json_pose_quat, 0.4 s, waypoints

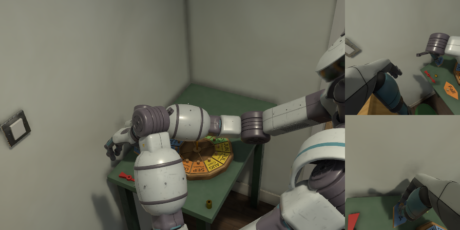R 877 -77 82, -2 -1 -100, 82 -57 -1, 0, tips 21 44 153, 24 72 155, 9 54 82. L 673 188 315, 0 0 -100, -100 0 0, 119, tips 21 14 152, 30 -130 154, 6 -130 154. Base. Camera 45 871 1205, 43 -66 -62, -86 -50 -8
{"right": {"position": [0.877, -0.077, 0.082], "rotation": [0.002, 0.885, 0.465, -0.010], "gripper": 0.000, "thumb": [0.021, 0.044, 0.153], "index": [0.024, 0.072, 0.155], "middle": [0.009, 0.054, 0.082]}, "left": {"position": [0.673, 0.188, 0.315], "rotation": [0.000, 0.707, -0.707, 0.000], "gripper": 0.119, "thumb": [0.021, 0.014, 0.152], "index": [0.030, -0.130, 0.154], "middle": [0.006, -0.130, 0.154]}, "base": [0.000, 0.000, 0.000]}

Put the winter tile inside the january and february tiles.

{"right": {"position": [0.846, -0.097, 0.097], "rotation": [0.005, 0.760, 0.650, -0.017], "thumb": [0.022, 0.056, 0.149], "index": [0.026, 0.059, 0.150], "middle": [0.009, 0.055, 0.078]}, "left": {"position": [0.674, 0.188, 0.315]}}
